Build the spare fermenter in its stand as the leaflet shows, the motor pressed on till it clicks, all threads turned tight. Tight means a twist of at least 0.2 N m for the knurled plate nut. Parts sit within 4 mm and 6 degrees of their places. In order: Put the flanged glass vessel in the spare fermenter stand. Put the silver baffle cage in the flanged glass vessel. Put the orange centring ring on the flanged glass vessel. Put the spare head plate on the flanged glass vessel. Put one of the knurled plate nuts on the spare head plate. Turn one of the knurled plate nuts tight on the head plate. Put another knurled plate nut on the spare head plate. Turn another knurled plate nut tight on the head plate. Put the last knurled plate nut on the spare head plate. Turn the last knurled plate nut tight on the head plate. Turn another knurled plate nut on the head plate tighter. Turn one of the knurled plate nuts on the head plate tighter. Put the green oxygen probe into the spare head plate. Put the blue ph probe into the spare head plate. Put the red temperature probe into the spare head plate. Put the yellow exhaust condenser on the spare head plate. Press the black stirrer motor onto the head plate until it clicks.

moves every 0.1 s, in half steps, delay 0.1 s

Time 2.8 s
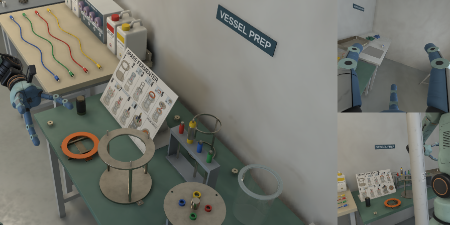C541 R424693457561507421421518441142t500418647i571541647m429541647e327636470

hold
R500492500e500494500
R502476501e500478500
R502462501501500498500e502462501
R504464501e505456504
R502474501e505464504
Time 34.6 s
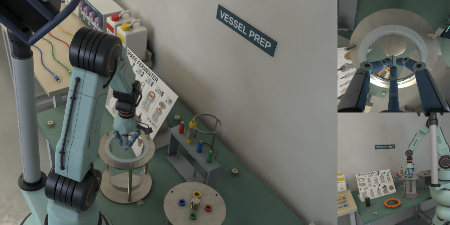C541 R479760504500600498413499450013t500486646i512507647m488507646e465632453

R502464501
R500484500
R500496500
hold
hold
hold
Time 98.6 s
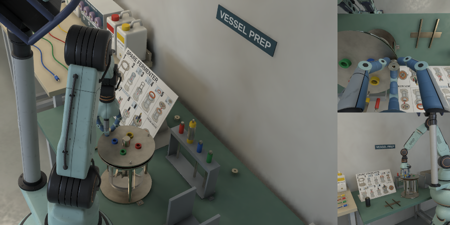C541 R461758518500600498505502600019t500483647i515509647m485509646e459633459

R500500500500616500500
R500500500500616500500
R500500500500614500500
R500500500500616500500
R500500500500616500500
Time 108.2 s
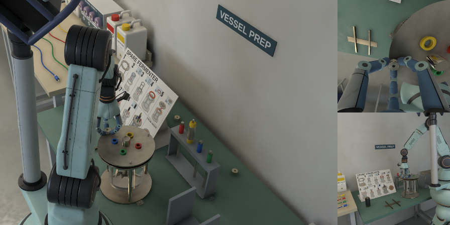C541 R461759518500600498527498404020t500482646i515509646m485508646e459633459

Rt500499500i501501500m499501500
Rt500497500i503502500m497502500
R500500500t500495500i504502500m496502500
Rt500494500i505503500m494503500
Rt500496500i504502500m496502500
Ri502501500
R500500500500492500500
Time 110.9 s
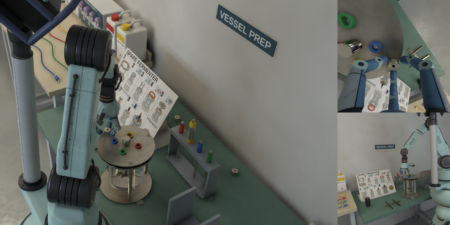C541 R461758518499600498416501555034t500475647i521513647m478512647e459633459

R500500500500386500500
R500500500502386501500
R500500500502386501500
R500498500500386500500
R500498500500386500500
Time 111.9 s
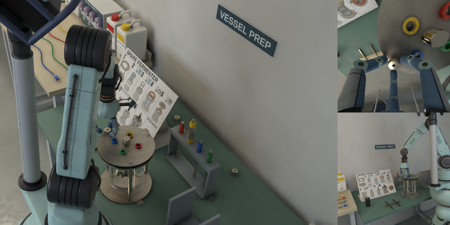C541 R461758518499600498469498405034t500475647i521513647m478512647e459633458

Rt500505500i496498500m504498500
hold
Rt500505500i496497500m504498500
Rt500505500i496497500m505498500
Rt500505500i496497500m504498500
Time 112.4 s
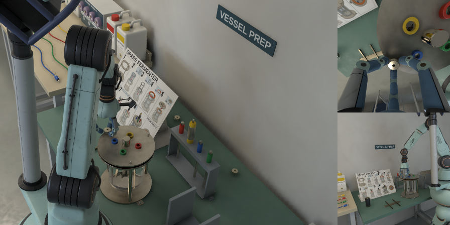C541 R461758518499600498469498405026t500480647i518511647m482510647e459633459

Rt500500499i499500500m504497500
Rt500503499i497498499m502498499
Rt500507497i492495496m507496496
Rt500511495i487492493m512494493
Rt500509496i489494495m509495495
R500500500500508500500
R501500498500548500500
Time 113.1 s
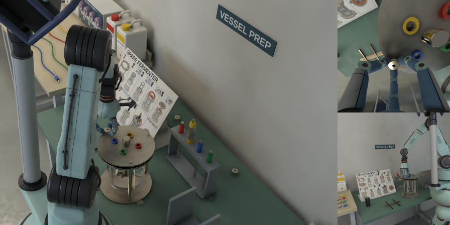C541 R461758518499600498469498405020t500482646i516509647m485509646e459633459

R501500498500592500500
R500500500500610500500i489494495m510494495
R500500500498612499500t500510496i488493494m511493494
R500500500498616499500t500511495i487492493m513492493
R498500499500616500500
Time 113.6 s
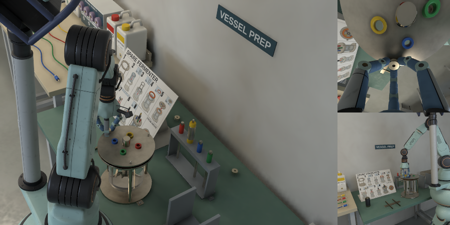C541 R461758518500600498411499455020t500482646i516509646m485509646e459633459

R498500499500614500500
R500500500500616500500
R500500500500616500500
R498500499500616500500
R498500499500614500500
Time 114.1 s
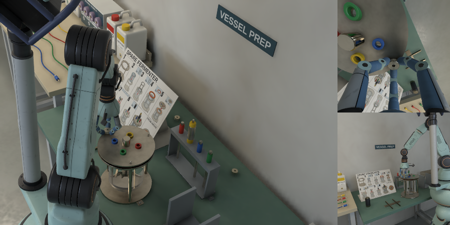C541 R461758518500600498420501560020t500482646i516509646m485509646e459633459

R500500500500616500500
R500500500499616502500
R498500499499614502500
R498500499500616500500
R498500499500616500500
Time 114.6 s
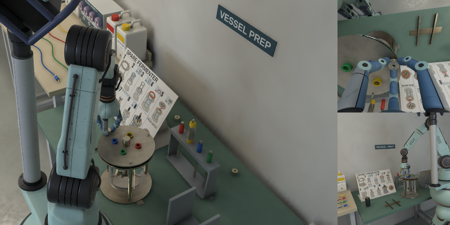C541 R461758518500600498516502599020t500482646i515509646m485509646e459633459

R498500499500616500500
R500500500500616500500
R500500500500614500500
R500500500500614500500
R500500500500614500500
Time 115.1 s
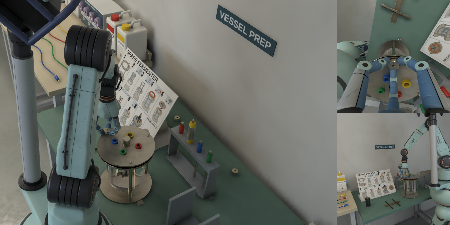C541 R461758518500600498595501530020t500482646i515509646m485509646e459633459

R500500500500616500500
R500500500500616500500
R500500500500616500500
R500500500500616500500
R500500500500608500500
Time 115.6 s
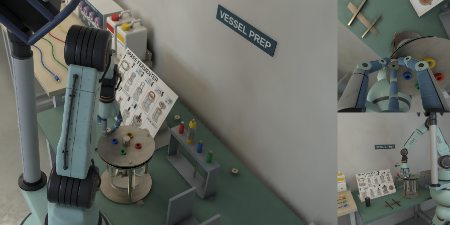C541 R461758518500600498571499429020t500482646i515509646m485509646e459633459

R500500500500566500500
R500500500500522500500
hold
hold
Rt500508497i491493495m510494495
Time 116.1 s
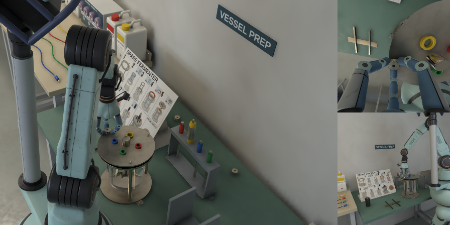C541 R461759518500600498527498404020t500482646i515509646m485509646e459633459

Rt500503499i497498499m503498499
Rt500499500i501501500m499501500
Rt500497500i503502500m497502500
Rt500495500i504502500m496503500
Rt500492500i507504500m493504500
hold
Rt500496500i504502500m496502500
Rt500499500
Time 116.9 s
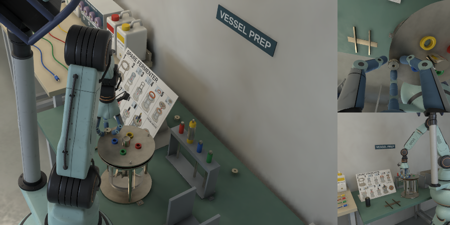C541 R461759518500600498527498404036t500474647i522513647m478513646e459633459

hold
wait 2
R500476500
R503452497500498500500
R522436484507488498500
R548432472514476496500
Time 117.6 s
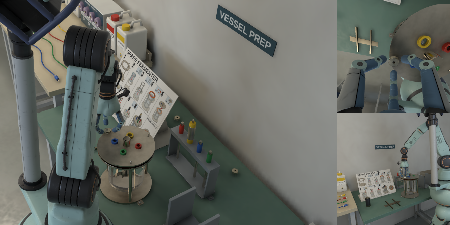C541 R461753518500600498527498404039t500473647i524514647m476513646e459632455

R576450463518468491500
R594476461518466485500
R601494465517464481500
R604502470517460474500
R608504476516456467500
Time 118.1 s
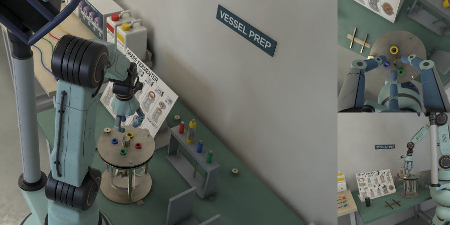C541 R482743510506599515554510416039t500473647i524514647m476513646e458627434

R608506481513456464500
R608506487507454462500
R610506494499452460500
R611506498492452461500
R609508502487454466500
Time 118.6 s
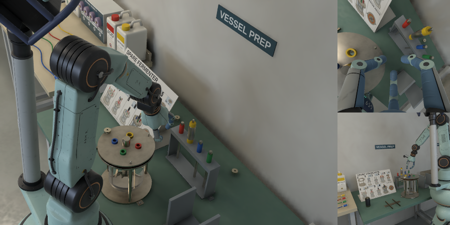C541 R511744506525591532586495449039t500473647i524514647m476513646e460627434

R609506504482454466500
R611506509480452466500
R610506513477452469500
R609508515476454472500
R608506519475454474500
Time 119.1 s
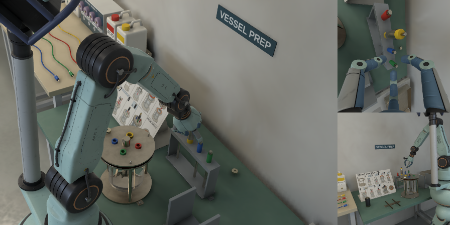C541 R541745508536587532593463495039t500473647i524514647m476513646e473631444

R608506525474454476500
R603508532471454486500
R602514536468454495500
R597528542465456503500
R589544544465456509500
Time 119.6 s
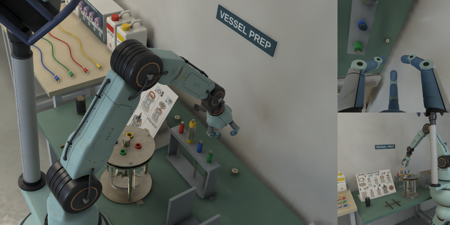C541 R567747515537589528580455540039t500473647i524514647m476513646e491642456

R572564542468456514500
R557582537470460519500
R539594526474464521500
R529602521478464522500
R520604515483468519500
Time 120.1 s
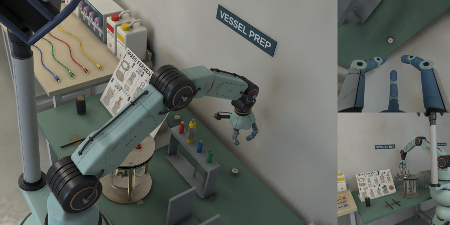C541 R587767526513599508557487581039t500473647i524514647m476513646e515672472

R513606511486474516500
R508604507493484508500
R505596504
R501576503501500498500
R501554503
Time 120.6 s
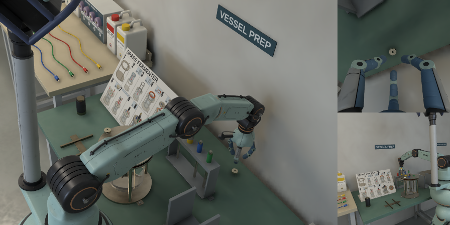C541 R590795528499600498540502592039t500473647i524514647m476513646e525704480

R502526501
R500508500
R500500500500500500500
hold
hold
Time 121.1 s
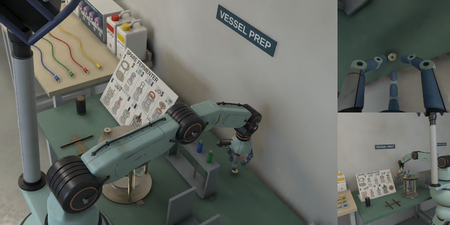C541 R590803528500600498540502592039t500473647i524514647m476513646e525709480

hold
hold
R501512498
R501526496
R502538494
R501540496
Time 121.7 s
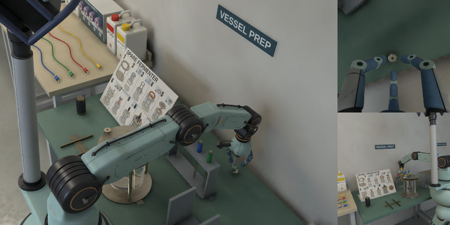C541 R590805528500600498540502592039t500473647i524514647m476513646e526711480

R501536498
R503526499
R501516498
hold
hold
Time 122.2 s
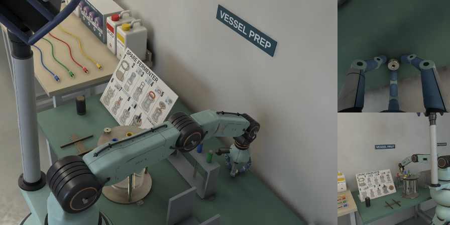C541 R591813527500600498540502592039t500473647i524513647m476513646e526718480

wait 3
Ri499500500
hold
hold
Rt500505500i496498500m504498500
hold
Rt500505500i496498500m504498500
Rt500505500i496498500m504498500
Rt500505500i496498500m504498500
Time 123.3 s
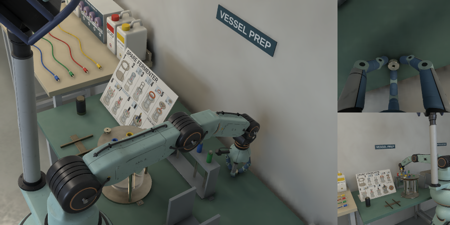C541 R590814527500600498540502592031t500477647i520512646m480512647e526718480

Rt500505500i496498500m504498500
Rt500505500i496498500m504497500
Rt500501500i496497500m500499500
Rt500505497i495497497m506496497
Rt500510495i489493494m512493493
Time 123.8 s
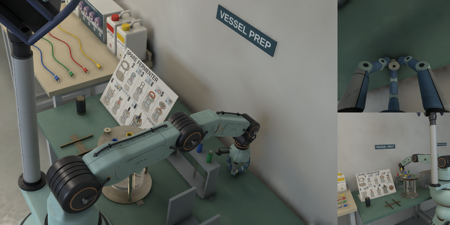C541 R590813527500600498540502592022t500482647i517510647m483510647e526718480

Rt500514493i485491491m517490490
hold
Rm515491492
Ri485492492
hold
